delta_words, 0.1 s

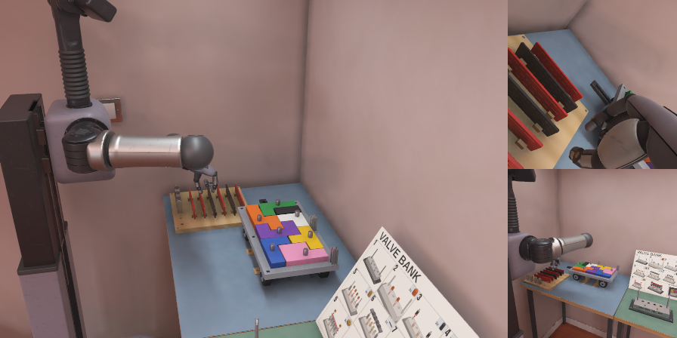R -148 758 1454, 1 100 0, 97 -1 23, 15, tips 13 20 104, 13 58 105, 6 36 62, -8 34 55. Base. Camera 873, 0 42 91, 100 -1 0

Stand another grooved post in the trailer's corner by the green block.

R left 56 down 19 away 29 tipaway 0 open 1t500500500i500499500m500500500r500500499 B500500500
